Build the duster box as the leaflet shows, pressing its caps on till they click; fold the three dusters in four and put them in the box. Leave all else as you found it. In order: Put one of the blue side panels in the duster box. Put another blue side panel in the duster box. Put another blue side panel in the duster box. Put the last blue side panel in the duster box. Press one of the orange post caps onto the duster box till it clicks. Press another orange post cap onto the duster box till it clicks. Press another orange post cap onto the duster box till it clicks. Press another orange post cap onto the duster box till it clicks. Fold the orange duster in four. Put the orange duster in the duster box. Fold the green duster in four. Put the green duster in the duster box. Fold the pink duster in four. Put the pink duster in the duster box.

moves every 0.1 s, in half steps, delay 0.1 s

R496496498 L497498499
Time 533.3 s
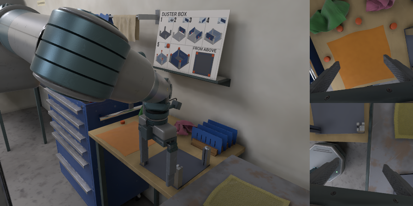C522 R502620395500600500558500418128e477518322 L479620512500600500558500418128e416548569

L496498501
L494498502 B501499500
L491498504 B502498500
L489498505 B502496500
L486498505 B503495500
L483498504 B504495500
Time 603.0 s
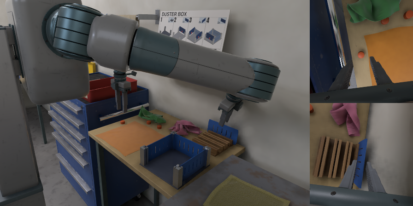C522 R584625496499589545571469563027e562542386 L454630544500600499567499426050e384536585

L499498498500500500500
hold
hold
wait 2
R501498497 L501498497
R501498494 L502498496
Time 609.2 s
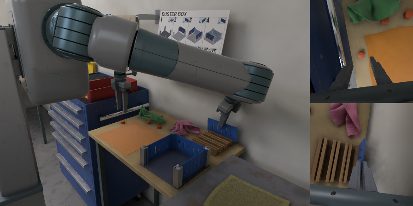C522 R583629499497590543571471564006e561545391 L454630543500600500567500426050e385536585

R503478501
R501478497e504486492
R495478493
R485480486
R480472482500500500500
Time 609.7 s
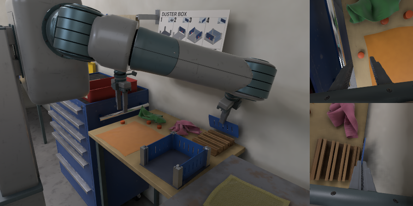C522 R583625499499590544571470564002e562542389 L454631544500600500567500426050e385536585

R476470475499500503500
R470468470495500506500
R462468466491500511500
R456464460487498516500
R453462457484498519500
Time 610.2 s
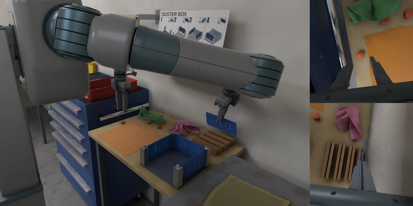C522 R578619494497590542572473564002e563539384 L454630543500600500567500426050e385536585

R450462455484500519500
R448462453484500519500
R450462455484500519500e505474497
R453462457484500519500e504474499
R462470466486500515500
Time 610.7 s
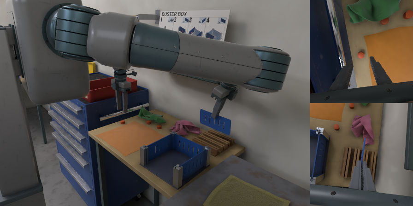C522 R568612485485593532574490566002e564534381 L454630544500600500567500426050e385536585

R471478476491500511500
R483488485
hold
hold
hold
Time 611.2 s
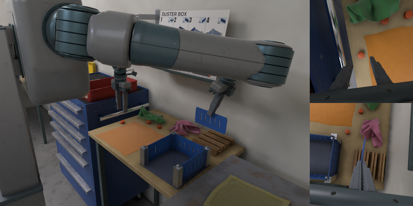C522 R563608481477594526575500567002e565531380 L454631544500600500567500426050e385536585

R492498491
R484498484
R468498471500498500500
R452496458
R437496446498498501500
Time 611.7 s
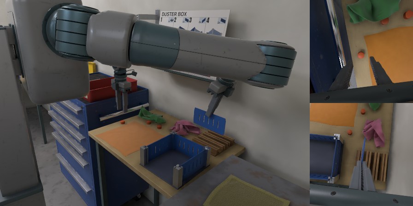C522 R560608478478594526574499567002e565531377 L454631544500600500567500426050e385536585

R427496436498498501500e496494445
R422496432e495492443
R420496429
R418498430498496501500
R418498430
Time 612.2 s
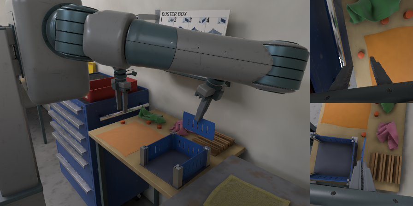C522 R545607465478594525574500568002e564530365 L454630543500600500567500426050e385536585

R418498430
R418496430500498500500
R418496430500498500500e487498449
R418496430e486498454
R419496432498498501500e487498456
